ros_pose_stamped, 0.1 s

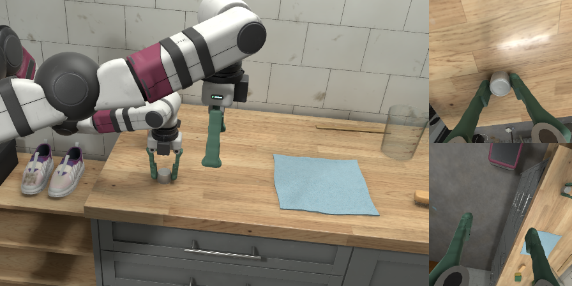R 523 63 355, 0 0 -100, 0 100 0, 100. L 381 419 26, 0 0 -100, 100 8 0, 36. Camera 548 -604 757, -3 85 -52, 99 8 7
right_pose: {position: {x: 0.5235, y: 0.0629, z: 0.3548}, orientation: {x: -0.001, y: -1.000, z: 0.000, w: 0.000}}
right_gripper: {position: 0.1000}
left_pose: {position: {x: 0.3809, y: 0.4186, z: 0.0261}, orientation: {x: -0.678, y: -0.735, z: -0.001, w: 0.001}}
left_gripper: {position: 0.0358}

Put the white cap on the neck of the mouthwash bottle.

right_pose: {position: {x: 0.5237, y: 0.0631, z: 0.3577}, orientation: {x: -0.001, y: -1.000, z: 0.000, w: 0.000}}
left_pose: {position: {x: 0.3811, y: 0.4187, z: 0.0279}, orientation: {x: -0.678, y: -0.735, z: -0.002, w: 0.001}}
left_gripper: {position: 0.0009}
